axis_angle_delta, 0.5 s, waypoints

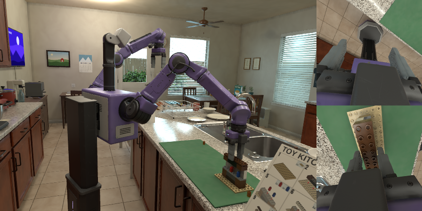R 352 -598 135, 0 0 -100, -92 39 0, 36. L 480 96 526, 0 0 -100, 0 -100 0, 94. Base. Camera -520 -1046 523, 65 74 -18, 75 -66 3

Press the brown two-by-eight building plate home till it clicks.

right position: 0.0 -0.1 1.6; rotation: 0.61 0.79 0.00 0.1; gripper: 4.2
left position: 0.1 -0.1 0.0; rotation: 0.44 0.75 0.49 0.1
